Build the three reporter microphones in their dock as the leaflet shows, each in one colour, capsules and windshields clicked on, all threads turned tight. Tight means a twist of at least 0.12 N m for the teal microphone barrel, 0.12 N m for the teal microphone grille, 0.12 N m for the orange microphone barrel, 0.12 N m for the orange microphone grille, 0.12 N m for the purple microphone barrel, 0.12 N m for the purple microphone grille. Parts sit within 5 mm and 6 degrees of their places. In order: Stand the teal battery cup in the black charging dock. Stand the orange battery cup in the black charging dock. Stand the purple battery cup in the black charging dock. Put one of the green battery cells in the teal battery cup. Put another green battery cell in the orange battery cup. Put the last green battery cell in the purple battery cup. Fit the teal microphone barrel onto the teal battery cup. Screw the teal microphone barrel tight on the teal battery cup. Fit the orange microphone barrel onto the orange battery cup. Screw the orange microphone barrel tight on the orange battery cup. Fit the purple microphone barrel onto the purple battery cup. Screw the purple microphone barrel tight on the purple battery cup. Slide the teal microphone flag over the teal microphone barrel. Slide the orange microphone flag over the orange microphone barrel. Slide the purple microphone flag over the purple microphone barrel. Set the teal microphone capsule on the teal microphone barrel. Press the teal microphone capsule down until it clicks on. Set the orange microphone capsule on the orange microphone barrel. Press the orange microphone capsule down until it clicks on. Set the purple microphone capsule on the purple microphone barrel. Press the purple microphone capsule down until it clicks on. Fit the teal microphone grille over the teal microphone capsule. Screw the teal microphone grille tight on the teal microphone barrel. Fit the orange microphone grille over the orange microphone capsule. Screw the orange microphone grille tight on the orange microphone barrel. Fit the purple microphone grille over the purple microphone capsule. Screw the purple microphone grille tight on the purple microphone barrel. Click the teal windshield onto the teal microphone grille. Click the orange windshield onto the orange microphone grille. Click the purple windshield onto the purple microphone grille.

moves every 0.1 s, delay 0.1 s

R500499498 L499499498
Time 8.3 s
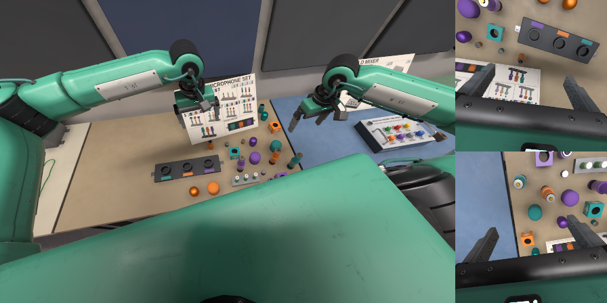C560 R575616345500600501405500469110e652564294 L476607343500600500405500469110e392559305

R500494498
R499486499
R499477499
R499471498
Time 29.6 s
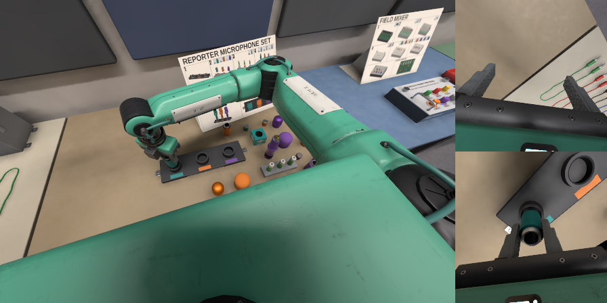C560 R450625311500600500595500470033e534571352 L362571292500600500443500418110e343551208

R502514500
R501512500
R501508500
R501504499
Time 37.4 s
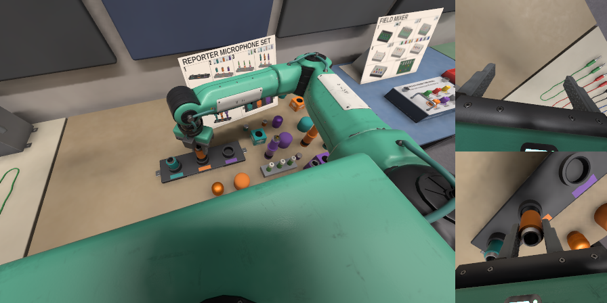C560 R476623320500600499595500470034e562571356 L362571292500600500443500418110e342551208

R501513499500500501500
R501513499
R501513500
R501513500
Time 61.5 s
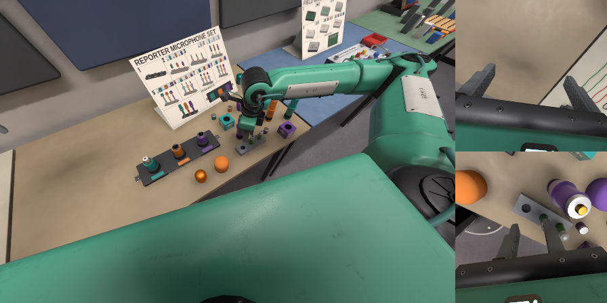C560 R523621338500600500521500598037e616562340 L362572292500600500443500418110e342551208

R515502509500491500500
R507500503
hold
hold
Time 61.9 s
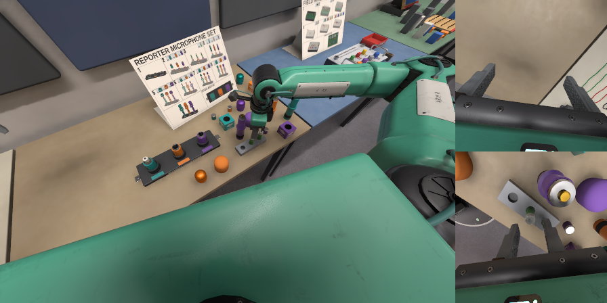C560 R527621341500600500513500599037e620562337 L362572292500600500443500418110e342551208

R500506499
R500513499e497502502
R500515499
R500513500500500500500
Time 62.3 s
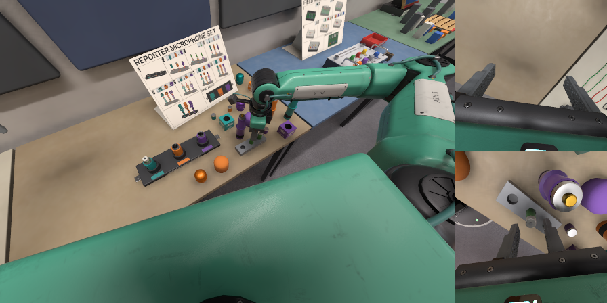C560 R526625341500600500513500599037e619562337 L362571292500600499443500418110e342551208

R501509499
R501506499
hold
hold
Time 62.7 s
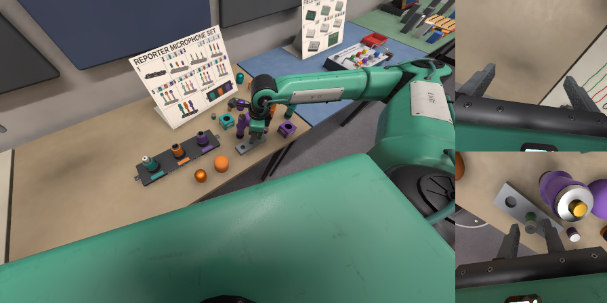C560 R526628341500600500513500599037e619564337 L362571292500600500443500418110e342551208

R501500499500500500471
hold
hold
hold
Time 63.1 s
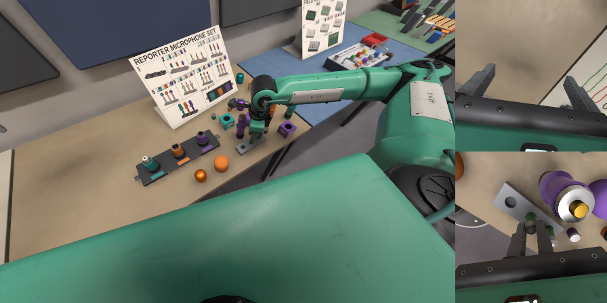C560 R527628341500600500513500599016e619564337 L362571292500600500443500418110e342551208

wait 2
R501488499
R499477498500499500500
R491472494500498500500
R482472489500497500500
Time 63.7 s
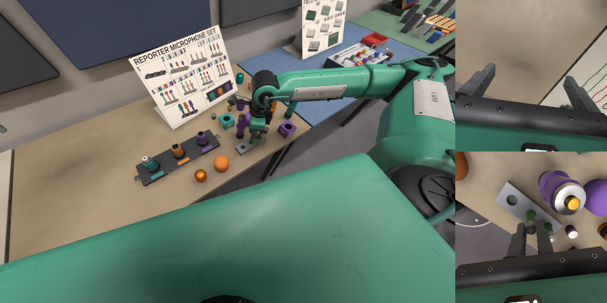C560 R526622340500600500512500599016e618561339 L362571292500600500443500418110e342551208

R469475484500495500500
R458481479500492500500e452491527
R452484478500491500500
R451484480500492500500
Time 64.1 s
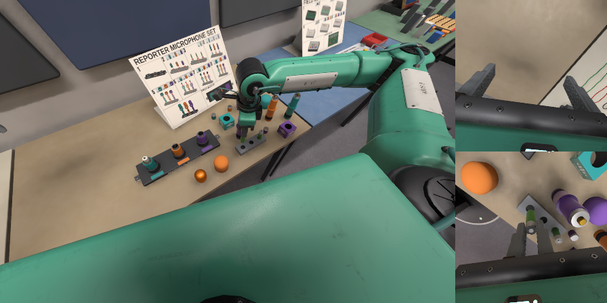C560 R511613333501600500503500600016e599557349 L362571292500600499443500418110e342551208

R450486483500492500500
R449489486500491500500
R447492489500491501500
R446494492500491501500e442495508
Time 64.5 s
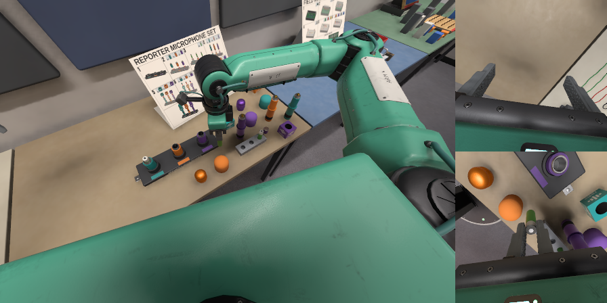C560 R488607326501600500489500599016e572556356 L362571292500600499443500418110e342551208

R447495496501491501500
R447495500501491501500
R450497502500492501500
R456498504500493501500
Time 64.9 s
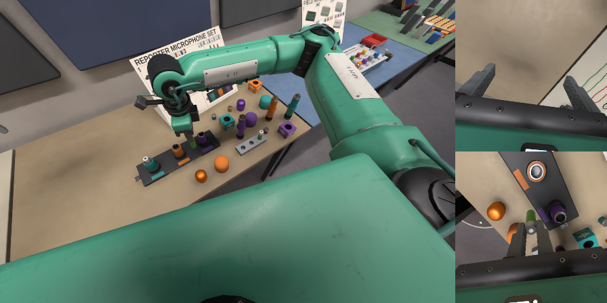C560 R464606324501600500476500597016e549554356 L362572292500600499443500418110e342551208

R469500504500495501500
R482500504501497501500
R493500502
R499500500500499500500
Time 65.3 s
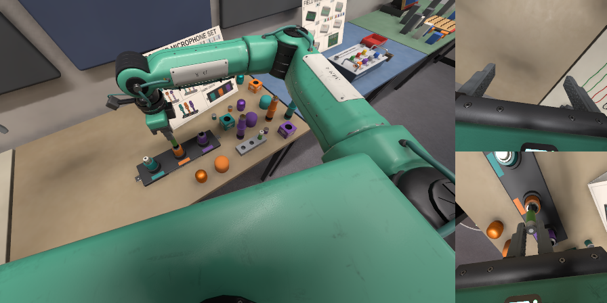C560 R452606326500600500470500595016e540554354 L363572292500600500443500418110e343551208

hold
R502499500
hold
hold
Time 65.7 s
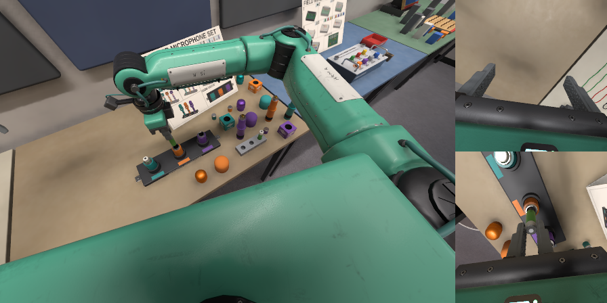C560 R452606326501600500469500595016e540554354 L362572292500600500443500418110e343551208

hold
R502499500
hold
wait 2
R501504499
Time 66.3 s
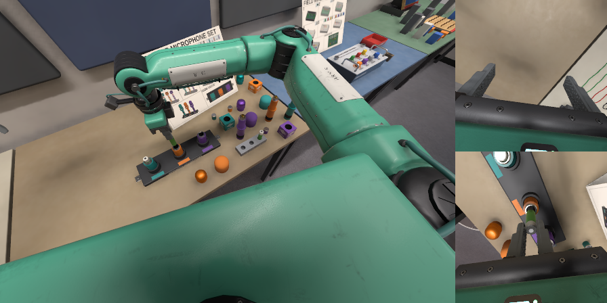C560 R452606326501600500469500595016e540554354 L362572292500600500443500418110e343551208

R502509499500500501500
R502514499
R502517500
R501519500
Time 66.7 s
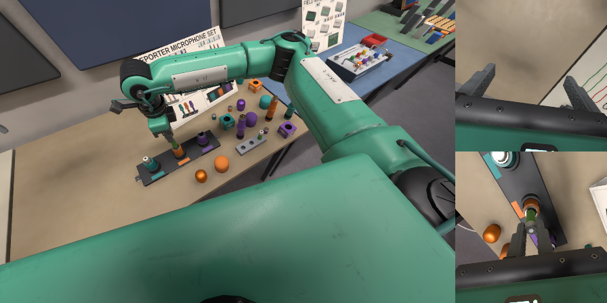C560 R452612326500600500469500595016e541558355 L362572292500600500443500418110e342551208

R501519499
R501519499
R501517500
R501512499
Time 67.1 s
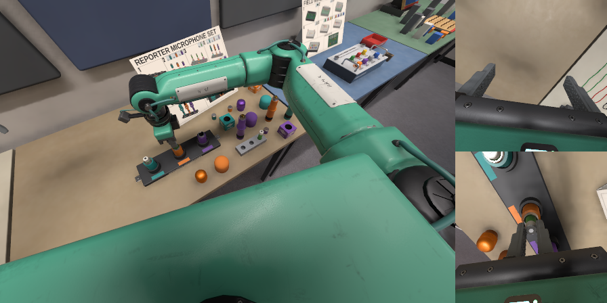C560 R452621326500600500469500595016e541563354 L362572292500600500443500418110e343551208

R501507499
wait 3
R502500500500500500515
hold
hold
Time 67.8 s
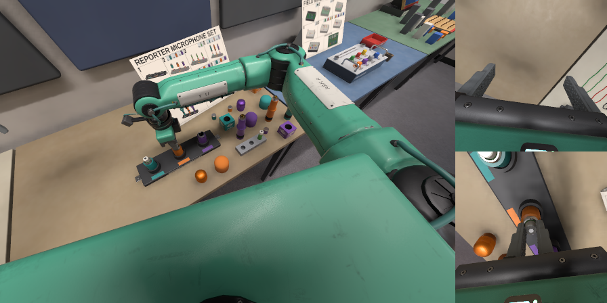C560 R452623326500600500469500595016e541564354 L362572292500600500443500418110e343551208

R501500499
hold
hold
R501494499
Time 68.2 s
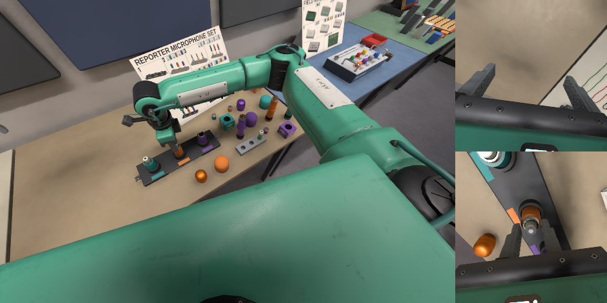C560 R452623326500600500469500595031e541564354 L362572292500600499443500418110e343551208

R501485499
R505478498500500500506
R511476496
R523481492500499500500
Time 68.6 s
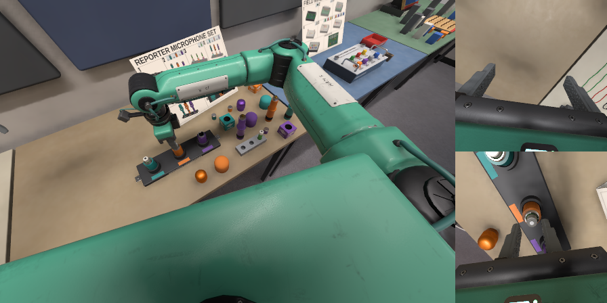C560 R454615325500600500469500595037e542560355 L362572292500600500443500418110e343551208

R536491489500497500500
R546500488500496500500
R550504489500496500500
R551505492499496500500
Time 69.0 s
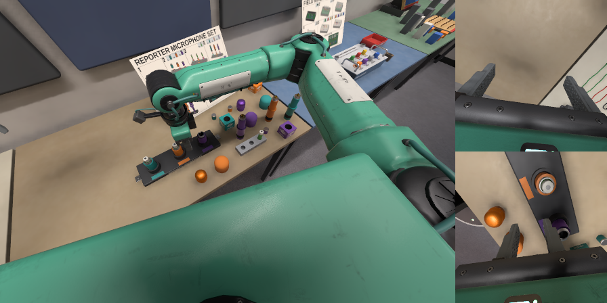C560 R472614321499600501464499593037e558559357 L362572292500600500443500418110e342551208

R552505496499496500500
R553506500500496499500
R552506504500496499500e555499492
R551506509499495500500
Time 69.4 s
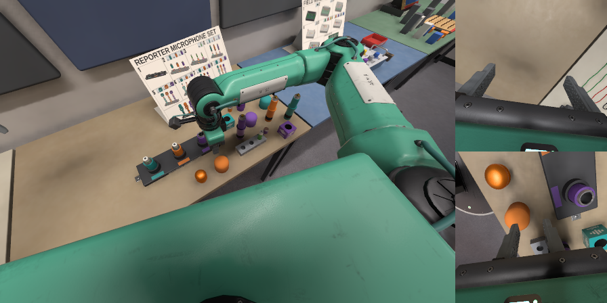C560 R497616322499600500458499591037e581559355 L362571292500600500443500418110e342550208

R550505513499495500500
R549505517500496500500
R547506521500496500500
R545506525500496499500
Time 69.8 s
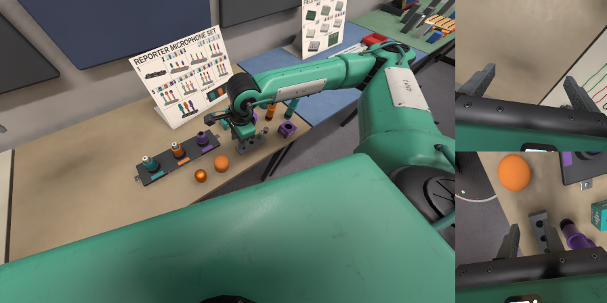C560 R515619329499600500452499588037e607560345 L362571292500600500443500418110e342551208

R543505528500496499500e544496473
R539504529500496500500e539496473
R534503528500497500500e530497477
R527503523500498500500
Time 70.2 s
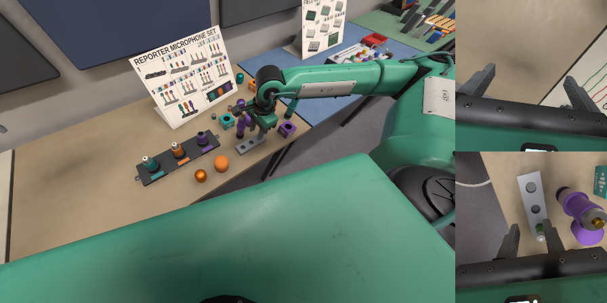C560 R532622342500600500447500585037e624559334 L362571292500600500443500418110e342551208

R517502516500498500500
R509500508
R503500502
hold
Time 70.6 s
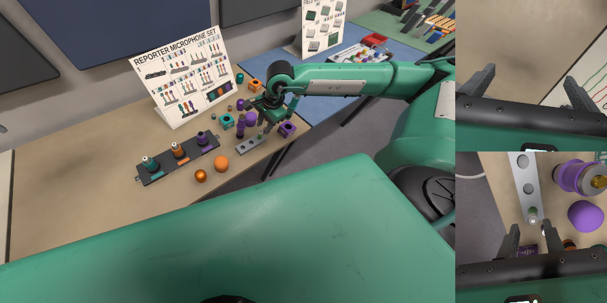C560 R537622347500600500446500584037e628559330 L362571292500600500443500418110e342551208

hold
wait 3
R499500499
hold
hold
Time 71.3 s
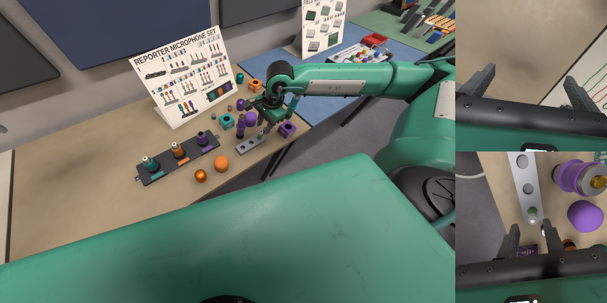C560 R536622347500600500446500584037e628559331 L362571292500600500443500418110e342551208

hold
R501505501501500500500
R501510502
R500513501
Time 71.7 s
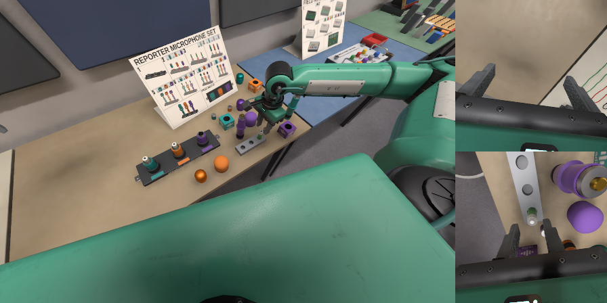C560 R536624347500600500446500584037e627560331 L362571292500600500443500418110e342551208

R501513499
R501510499
R501505500
R500502500
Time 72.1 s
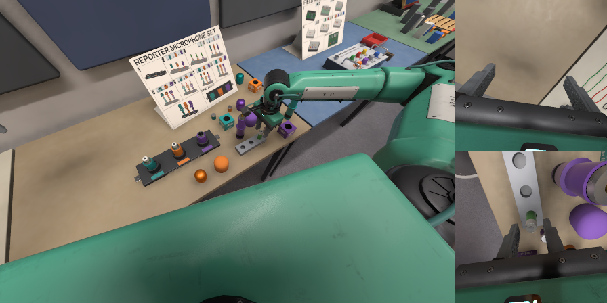C560 R536629347500600500446500584037e627562331 L362571292500600500443500418110e342551208

hold
hold
R501499499500500500471
hold
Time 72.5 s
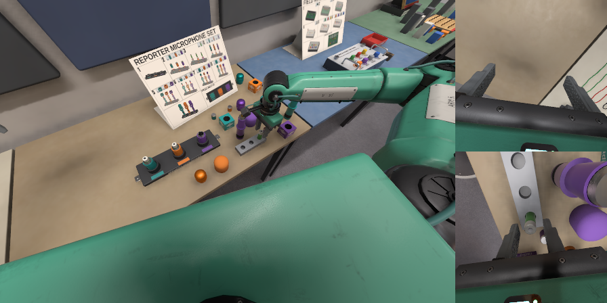C560 R536629347500600500446500584029e627562331 L362571292500600500443500418110e342551208

hold
hold
hold
hold
R501489499
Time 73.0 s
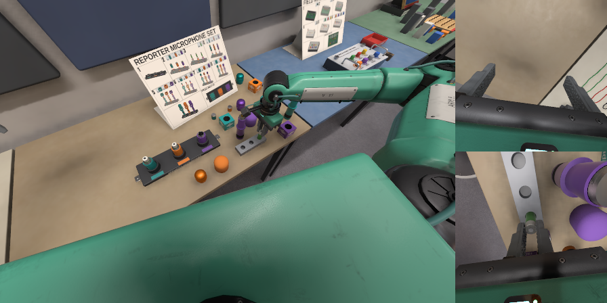C560 R536629347500600500446500584016e627562331 L362571292500600500443500418110e342551208

R499477498
R492467494
R483461490
R472462486500499500500e475484522
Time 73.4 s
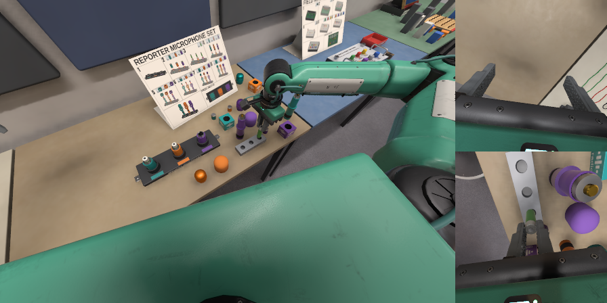C560 R532616345500600501446499584016e625558333 L362571292500600500443500418110e342551208

R462468483500498500500e464485527
R454479483500498500500e453489531
R450488486500498500500
R448494490500498500500
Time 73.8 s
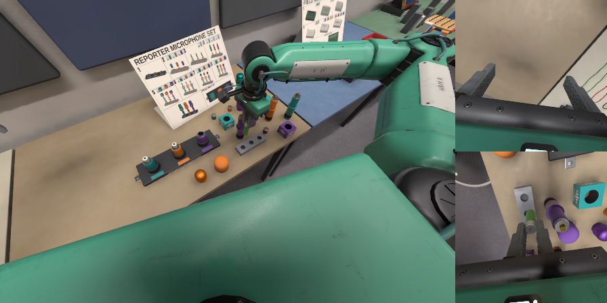C560 R513606338500600501443500582016e606552346 L362571292500600499443500418110e342551208

R447496494500497500500
R446497500
R447498504500498501500e446498515
R452499508501498501500e451497510 Le500500502
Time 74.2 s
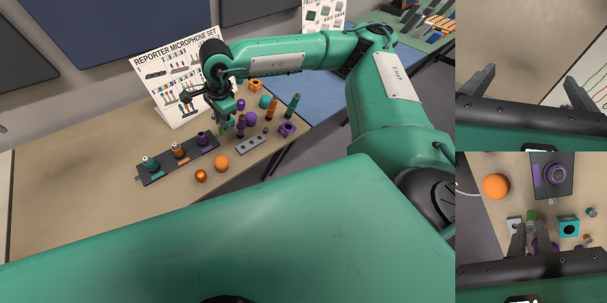C560 R489606338501600500441500580016e581553355 L362572292500600499443500418110e342551208

R458500510501498501500e457497506
R470500509e469500503
R483499507e482501502
R494500503 Le500496500
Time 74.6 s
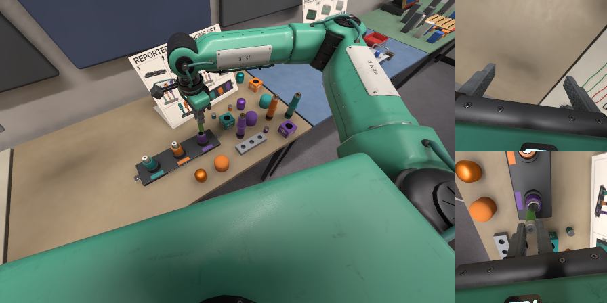C560 R475606341500600500439500579016e567552356 L362572292500600500443500418110e343551208

R500500500
R502500499500499500500
hold
hold
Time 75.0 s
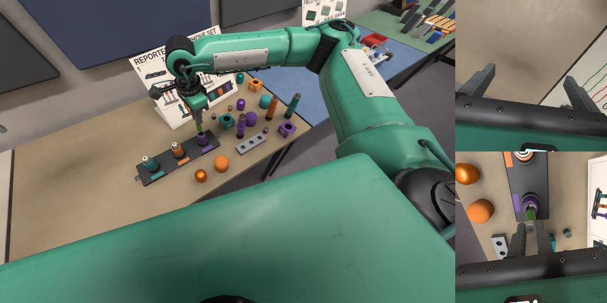C560 R474605341500600500439500579016e566552356 L362571292500600500443500418110e342550208

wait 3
R502499499
hold
hold
R502499500
hold
R501502499
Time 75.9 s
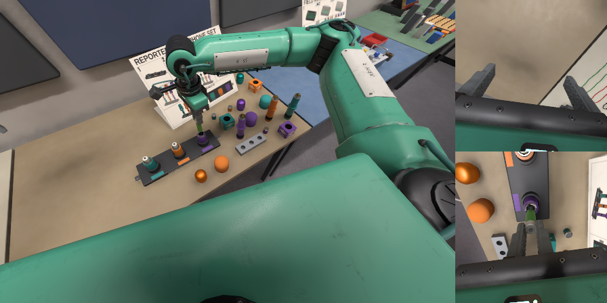C560 R475605342500600500439500579016e567552356 L362571292500600500443500418110e342550208

R501507499
R501512499
R502514499
R502515499
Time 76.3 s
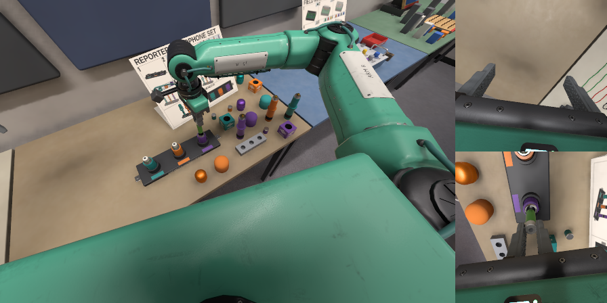C560 R475610341500600500439500579016e567554356 L362571292500600500443500418110e342550208

R501515499
R501515500
R501514500
R502514499
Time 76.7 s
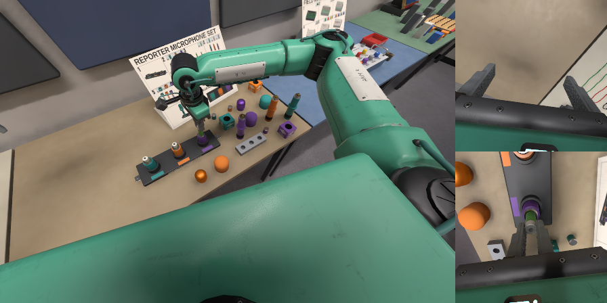C560 R475617341500600500439500579016e567558356 L362571292500600500443500418110e342550208

R502515499
R501512500
R501508500e498502500
R501504499
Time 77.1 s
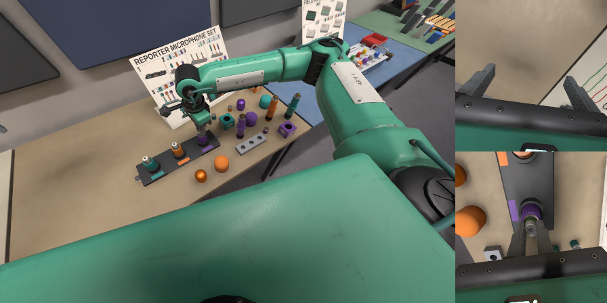C560 R475622341500600500439500579016e567561356 L362571291500600500443500418110e342550208

hold
hold
R501501499499500500516
hold
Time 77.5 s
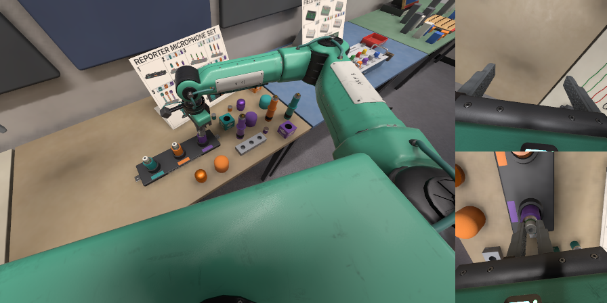C560 R475623342500600500439500579016e567560356 L362571292500600500443500418110e342550208

R501501499500500500500
hold
R502497499
R502489499
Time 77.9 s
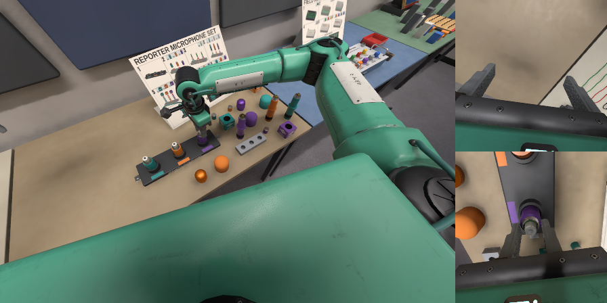C560 R475623341500600500439500579032e567561356 L362571292500600500443500418110e342550208

R502480500500500500518
R508472502500498500500
R517468506500496500500
R531471511500493500500
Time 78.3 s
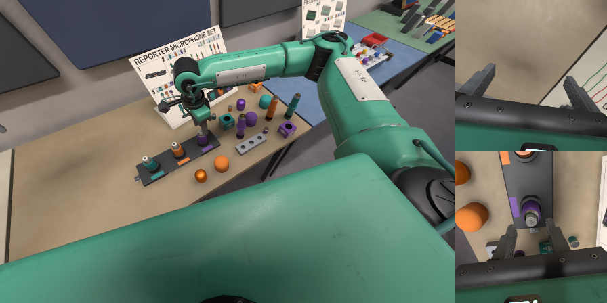C560 R477614342500600500437500578050e571555356 L362571292500600500443500418110e343550208

R542477515500490500500
R547480517499489500500
R547481517499489500500
R548486518500488500500e545494485
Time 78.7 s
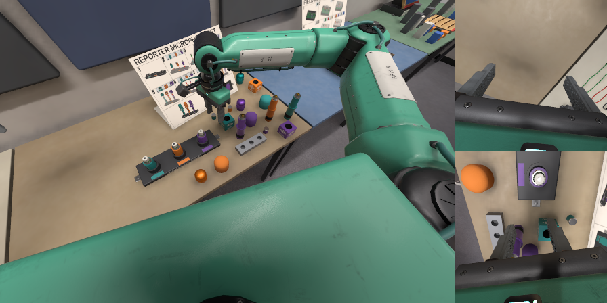C560 R495604349500600500426500568050e590551352 L362571292500600500443500418110e342550208

R549491518500488500500e546495482
R550496518500488500500
R550499519500488500500
R550499519500488500500
